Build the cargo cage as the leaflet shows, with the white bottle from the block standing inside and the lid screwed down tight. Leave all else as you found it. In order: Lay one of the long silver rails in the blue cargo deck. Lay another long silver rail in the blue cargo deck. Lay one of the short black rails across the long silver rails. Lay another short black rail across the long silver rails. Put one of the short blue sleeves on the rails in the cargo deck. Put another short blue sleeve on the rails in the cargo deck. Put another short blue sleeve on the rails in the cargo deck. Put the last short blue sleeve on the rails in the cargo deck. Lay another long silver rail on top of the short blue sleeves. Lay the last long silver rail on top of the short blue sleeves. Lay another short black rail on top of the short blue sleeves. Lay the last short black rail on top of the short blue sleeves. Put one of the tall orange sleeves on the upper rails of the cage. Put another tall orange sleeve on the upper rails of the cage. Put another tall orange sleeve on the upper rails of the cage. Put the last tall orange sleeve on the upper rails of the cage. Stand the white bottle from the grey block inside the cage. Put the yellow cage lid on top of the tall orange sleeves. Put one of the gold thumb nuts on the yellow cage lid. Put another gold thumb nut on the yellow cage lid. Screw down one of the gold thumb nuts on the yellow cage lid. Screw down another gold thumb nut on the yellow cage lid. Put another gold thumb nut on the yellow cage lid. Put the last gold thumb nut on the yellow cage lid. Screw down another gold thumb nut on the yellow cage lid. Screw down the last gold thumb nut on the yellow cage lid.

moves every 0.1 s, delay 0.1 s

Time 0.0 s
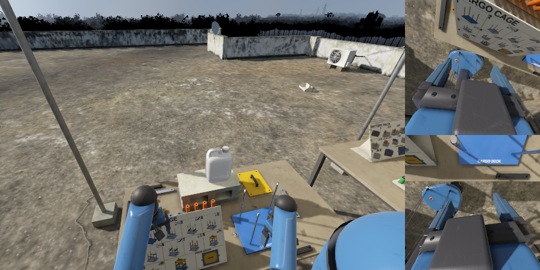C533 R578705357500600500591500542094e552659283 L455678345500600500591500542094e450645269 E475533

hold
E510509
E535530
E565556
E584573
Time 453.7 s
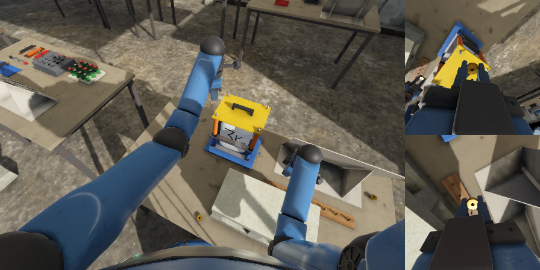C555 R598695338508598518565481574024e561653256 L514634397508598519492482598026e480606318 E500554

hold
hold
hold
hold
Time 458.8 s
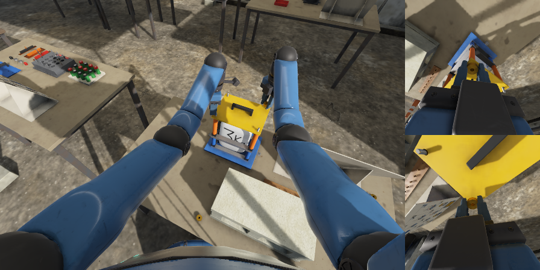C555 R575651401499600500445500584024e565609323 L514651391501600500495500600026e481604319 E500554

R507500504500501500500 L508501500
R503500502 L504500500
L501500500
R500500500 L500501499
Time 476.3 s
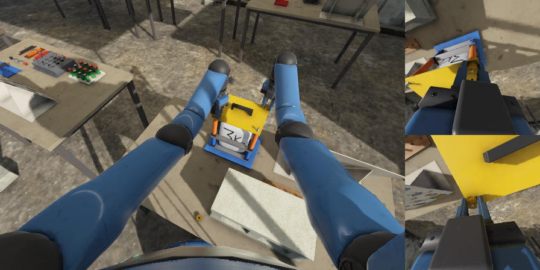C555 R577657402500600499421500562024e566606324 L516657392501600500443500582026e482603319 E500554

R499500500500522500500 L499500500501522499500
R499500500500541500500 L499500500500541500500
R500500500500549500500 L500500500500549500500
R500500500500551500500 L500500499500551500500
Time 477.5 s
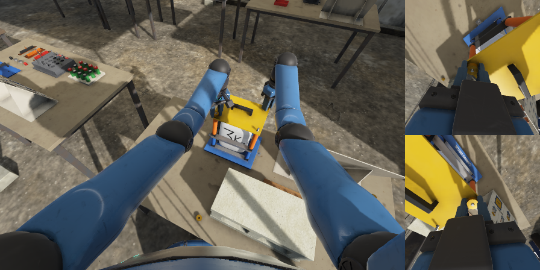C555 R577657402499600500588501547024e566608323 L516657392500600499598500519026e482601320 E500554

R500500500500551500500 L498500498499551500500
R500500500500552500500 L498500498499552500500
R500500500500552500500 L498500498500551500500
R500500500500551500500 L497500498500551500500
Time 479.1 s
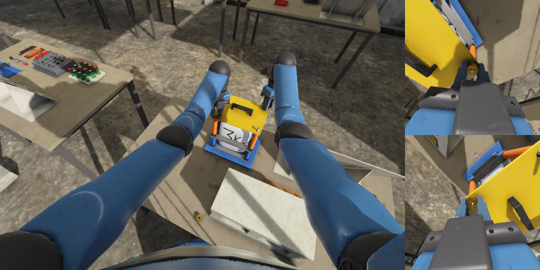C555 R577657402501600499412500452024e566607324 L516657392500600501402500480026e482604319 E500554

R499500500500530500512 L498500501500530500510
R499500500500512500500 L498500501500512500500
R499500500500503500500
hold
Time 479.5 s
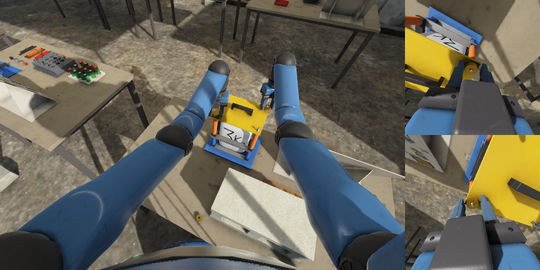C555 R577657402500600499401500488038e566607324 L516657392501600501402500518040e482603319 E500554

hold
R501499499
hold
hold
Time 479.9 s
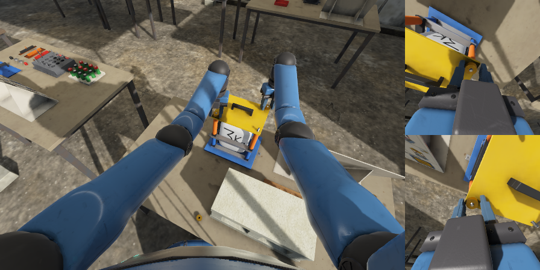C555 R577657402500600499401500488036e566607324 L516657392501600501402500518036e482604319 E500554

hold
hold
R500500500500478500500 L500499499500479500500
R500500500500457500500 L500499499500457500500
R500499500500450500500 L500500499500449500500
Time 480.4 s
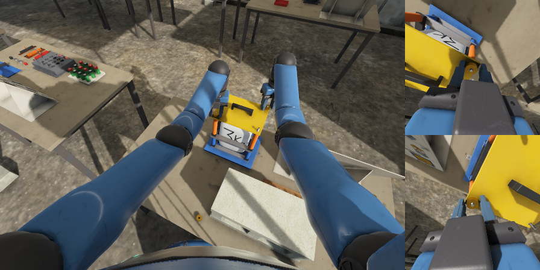C555 R577657402500600499401500483036e566607324 L516657392501600501401500513036e482604319 E500554

R500499500500449500500 L500500500500448500500
R500500499500448500500 L500500500500448500500
R500500499500448500500 L499499500500449500500
R500500500500448500500 L499499499500449501500
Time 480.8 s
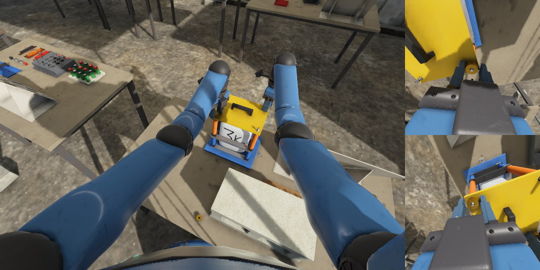C555 R577657402501600500449500414036e566607324 L516657392500600501426501433036e482603319 E500554

R500499500500449500500 L500499499500449501500
R500499500500449500500 L500500500500448500500
R500499500500449500500 L500500500500448500500
R500499500500448500500 L500499500500449500500
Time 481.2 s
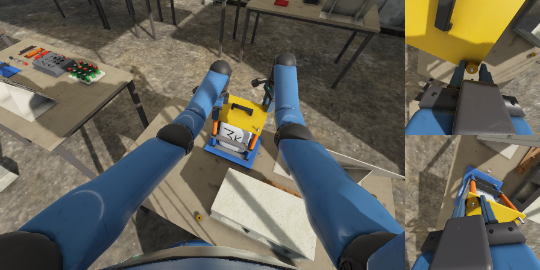C555 R577657402501600500524500403036e566608323 L516657392498600500495500400036e483602319 E500554

R500500500500448500500 L500499499500449500500
R500500500500449500500 L499500499500448500500
R499499499500449500500 L500500499500448500500
R499499499500449500500 L500499500500449500500
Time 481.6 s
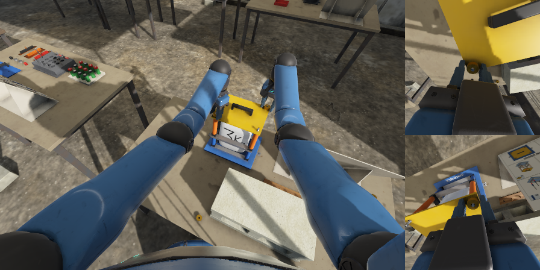C555 R577657403500600501586500449036e566608323 L516657391499600499567500426036e483601320 E500554

R500500500500448500500 L500499500500449500500
R500500500500449500500 L500500500500449500500
R500499500500449500500 L500500499500449500500
R500499499500448500500 L500499499500448500500
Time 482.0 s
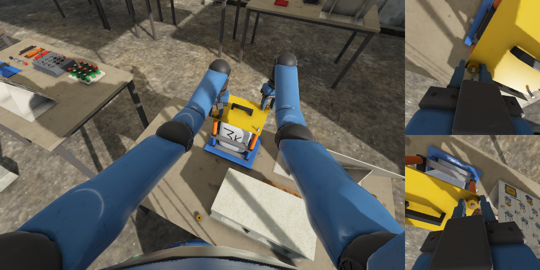C555 R577657403499600501597501524036e566608323 L516657392499600498600501495036e483601320 E500554

R500499499500448500500 L501500500500448500500
R500500499500449499500 L500500500500449500500
R500500500500449499500 L500499500500449500500
R500500500500448500500 L500500500500448500500
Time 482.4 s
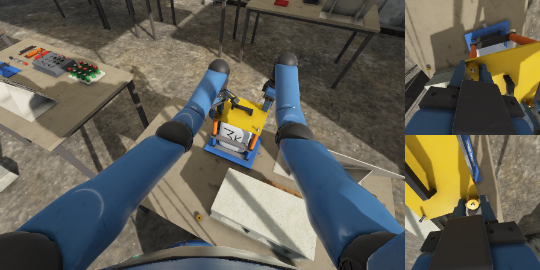C555 R577657402499600500551500586036e566607324 L516657392501600498574501567036e482601320 E500554

R500499500500448500500 L500500500500448500500
R500500499500449500500 L500500500500449500500
R499500499500449500500 L500499500500449500500
R500499499500449500500 L500499499500449501500
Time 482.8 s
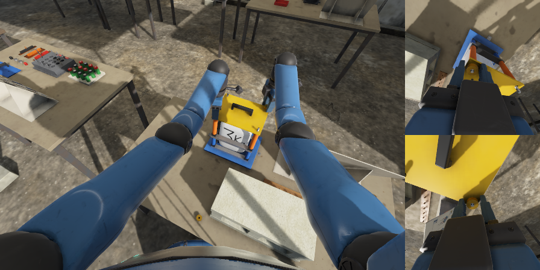C555 R577657402499600499475500597036e566607324 L516658392502600499505501600036e482602319 E500554

R500499500500452500500 L500499499500452501500
R500500500500470500500 L500500500501470500500
L500500500
L500500500500499500500
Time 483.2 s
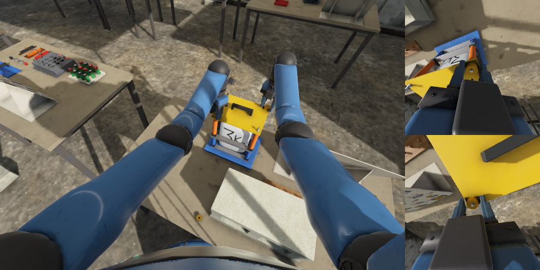C555 R577657402500600499422501563036e566606324 L516657392501600501444500583036e482604319 E500554

R500499500500500500464 L500499499500500500464
hold
hold
L500500500
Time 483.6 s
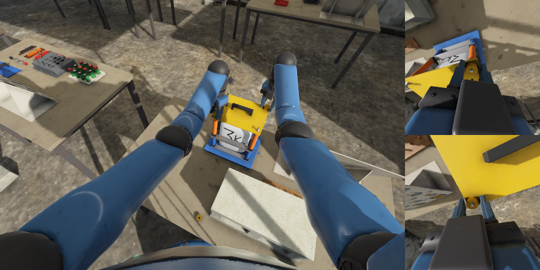C555 R577657402500600499421501561036e566606324 L516657392501600501443500582036e482604319 E500554

hold
hold
R499500500500504500500 L500500500500504500500
R499500500500522500500 L500500500500522500500
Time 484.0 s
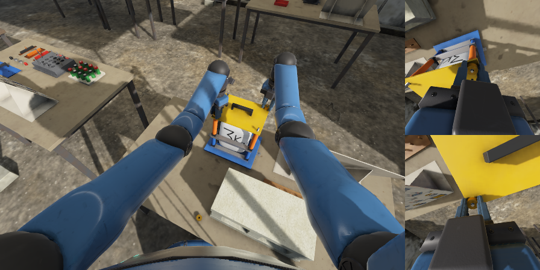C555 R577657402500600499421501562024e566606324 L516657392501600501443500582026e482604319 E500554

R499500500500541500500 L500500500500541500500
R499500500501549500500 L500500500500549500500
R499500500501551500500 L500500500500551500500
R499500500500552500500 L500500499500552500500
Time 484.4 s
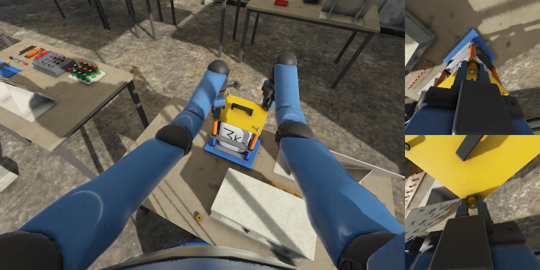C555 R577657402500600499462501592024e566607324 L516657392501600500491500600026e482603319 E500554

R499500500500552500500 L500500499500552500500
R499500500501552500500 L500500499500551500500
R499500500501552500500 L500500498500551500500
R499500500501551500500 L500500498500551500500
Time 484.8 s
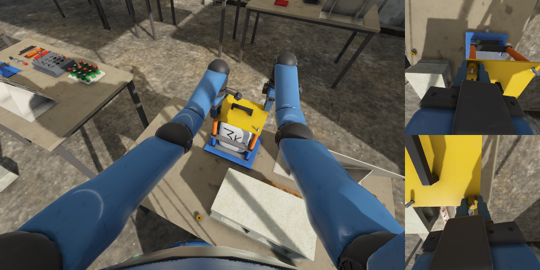C555 R577657402499600500539500592024e566607324 L516657392501600499564500577026e482602320 E500554

R500500500501551500500 L499500498500552500500
R500500500501551500500 L499500497500552500500
R500500500501552500500 L499500497499551500500
R500500500500552500500 L498500497499551501500
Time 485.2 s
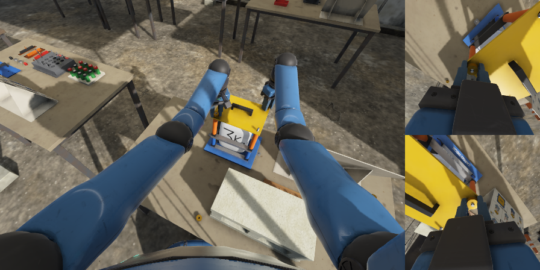C555 R577657402499600500592500539024e566608323 L516657392500600499600500509026e482601320 E500554

R500500500500551500500 L498500497499551501500
R500500500501551500500 L497500497499551501500
R500500500501552500500 L497500498499551501500
R500500500500552500500 L497500498500552501500
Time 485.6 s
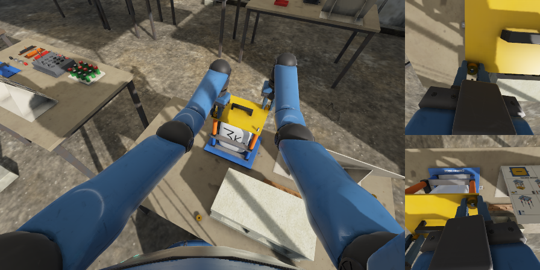C555 R577657402500600501593500463024e566608323 L517657392500600500577500437026e483601320 E500554

R500500500500551499500 L496500498500551501500
R500500500500551499500 L496500499500551501500
R500500500500552500500 L496500499500551501500
R500500500500552500500 L496500499500551501500
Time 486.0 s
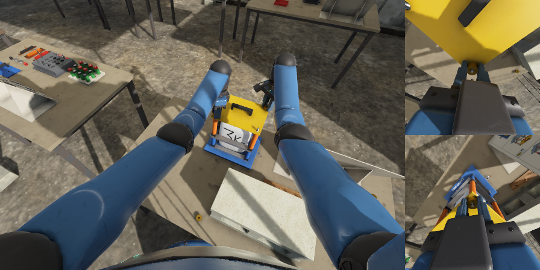C555 R577657402500600500539500408024e566608323 L517657392499600500510500400026e482602319 E500554

R500500500500551500500 L496500500500551501500
R500500500500551500500 L496500500500551501500
R500500500500552500500 L496500500501551501500
R499500500500551500500 L497500501501551500500
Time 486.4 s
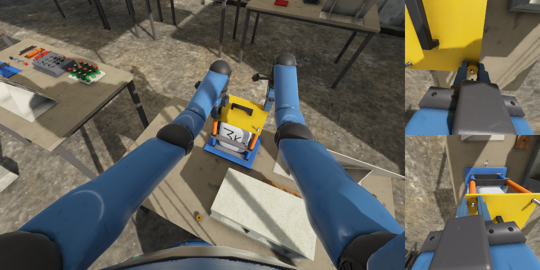C555 R577657402501600500472500404024e566607324 L517657392500600501445500417026e482603319 E500554

R499500500500551500500 L497500501500551500500
R499500500500551500500 L497500501500551500500
R499500500500548500515 L497500501500548500515
R499500500500531500512 L498500501500530500510
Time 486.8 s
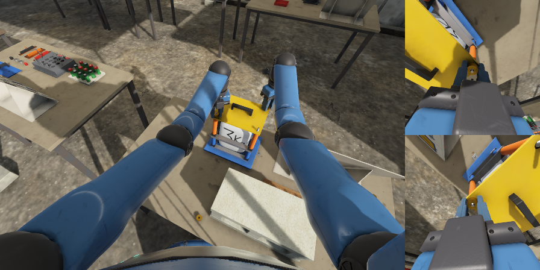C555 R577657403500600500408500461024e566607324 L517658392500600501401500490026e482604319 E500554

R499500500500512500500 L498500501500512500500
hold
hold
R500499500500500500500
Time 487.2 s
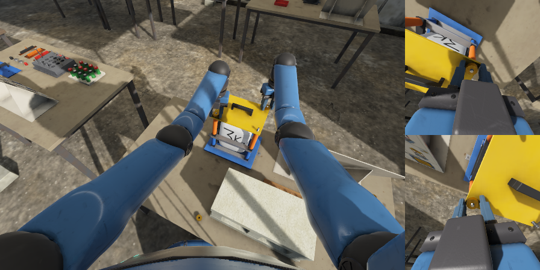C555 R577658402500600499401500488039e566607324 L516658392500600501402500518041e482604319 E500554

hold
hold
R500500499
hold
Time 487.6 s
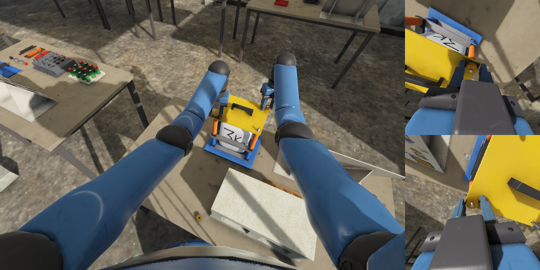C555 R577657402500600499401500488036e566607324 L516658392501600501402500518036e482603319 E500554

L500500500
hold
R500499500500497500500 L500500500501496500500
R500499500500478500500 L500499500501478500500
R500500500500459500500 L500500499500459500500
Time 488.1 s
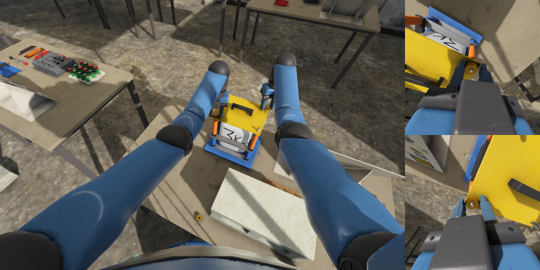C555 R577657402500600499401500486036e566607324 L516658392501600501401500515036e482604319 E500554

R500500499500450500500 L500500499500451500500
R500499499500448500500 L499500500500449500500
R500499500500448500500 L499499500500448500500
R500500500500449500500 L499499500500448500500
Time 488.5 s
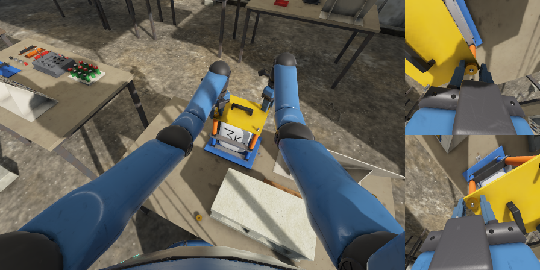C555 R577657402501600500433500426036e566607324 L516658392500600502414501449036e482604318 E500554

R500500500500449500500 L500500499500448500500
R500500500500449500500 L500500499500449500500
R500499500500448500500 L500499500500449500500
R500499499500448500500 L500499500500448500500
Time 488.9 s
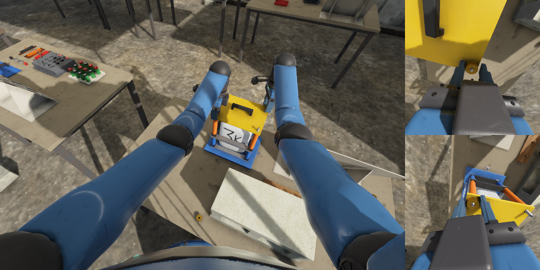C555 R577658402501600500505500400036e566607324 L516658391499600501475501403036e483603319 E500554

R500500499500449500500 L500499499500448500500
R500500500500449500500 L500499499500449500500
R500499500500448500500 L500499500500449500500
R500499500500448500500 L500500500500448500500
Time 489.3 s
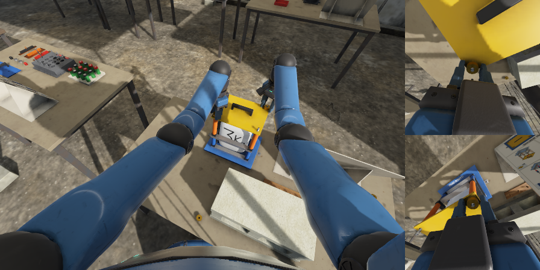C555 R577658402500600501574500433036e566608323 L516658391498600500551501414036e483602319 E500554

R500500500500449500500 L500500499500448500500
R500499500500449500500 L500500499500449500500
R500499500500448500500 L500500500500449500500
R499500499500448500500 L500500500500449500500
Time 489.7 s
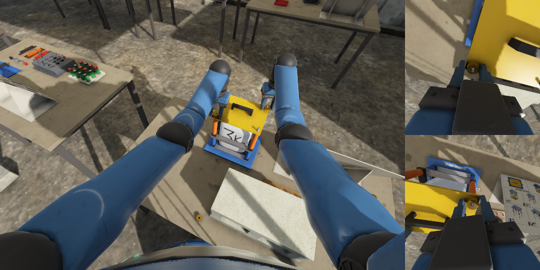C555 R577657403500600501600500505036e566608323 L516658391499600499597501475036e483601320 E500554

R500500499500449500500 L500499500500449500500
R500499499500449500500 L500499499500448499500
R500499500500449500500 L500499499500448499500
R500500500500449500500 L500500500500449500500
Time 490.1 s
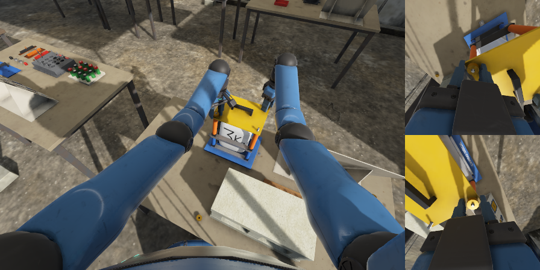C555 R577657402499600500567501574036e566607324 L516658391501600499586500551036e482601320 E500554

R500500500501449500500 L500500500500449501500
R500500499501448500500 L500500500500449500500
R500500499500448500500 L501500500500448500500
R500499500500449500500 L500499500500448500500
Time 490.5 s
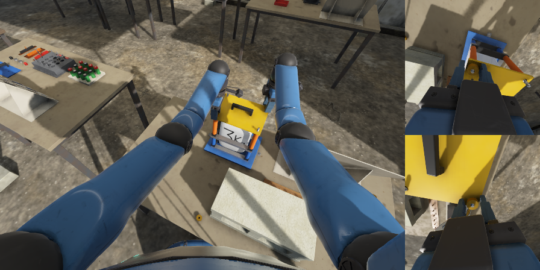C555 R577658402499600500495500600036e566607324 L516658391501600499525501597036e482602319 E500554

R500499500500449500500 L500499500500449500500
R500500499500452499500 L500500500500453500500
R500499499500470500500 L500500500500471500500
L500500499500490500500
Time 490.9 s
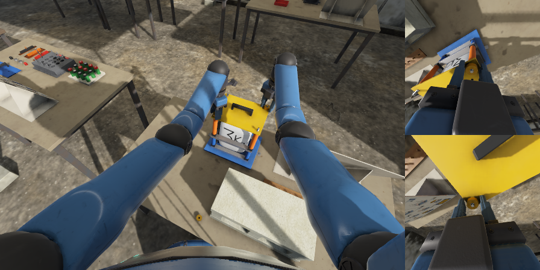C555 R577658402500600499427501569036e566606324 L516658392502600500451501587036e482603319 E500554

R500500500
R500500500500500500464 L500499500500500500464
L500499500
hold
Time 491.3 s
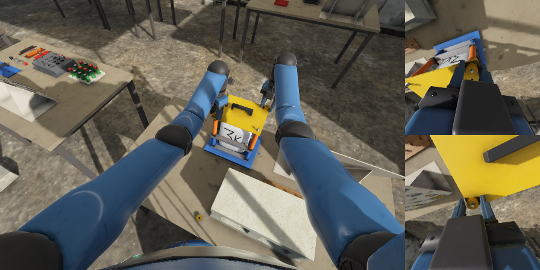C555 R577658402499600499421500562036e566606324 L516658392502600500443501582036e482603319 E500554

hold
hold
hold
R499500500501504500500 L499500500501503501500
